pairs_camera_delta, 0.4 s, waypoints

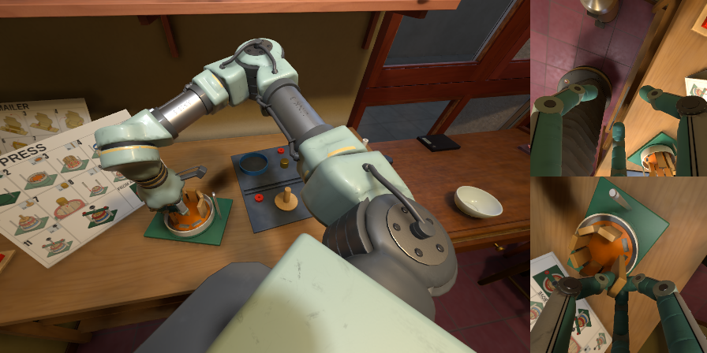R -232 78 521, -6 52 85, -10 85 -52, 5, tips 0 -13 145, 5 8 142, -5 8 142. L -532 261 256, -1 69 72, -86 -37 35, 60, tips 0 38 147, 33 -19 147, -33 -19 146. Base. Head -49 46. Camera 585, 0 -69 -72

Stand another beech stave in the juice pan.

R: position x=-17 y=+40 z=+27 rotation rx=+0.4 ry=-0.2 rz=+0.8 grip=+23 thumb thumb_x=+0 thumb_y=+30 thumb_z=-22 index index_x=-27 index_y=-20 index_z=-27 middle middle_x=+27 middle_y=-20 middle_z=-27 | L: position x=+0 y=+0 z=+0 rotation rx=+0.0 ry=+0.0 rz=+0.0 grip=-1 thumb thumb_x=+0 thumb_y=+0 thumb_z=+0 index index_x=+0 index_y=+0 index_z=+0 middle middle_x=+0 middle_y=+0 middle_z=+0 | base forward=+0 left=+0 turn_left=+0.0
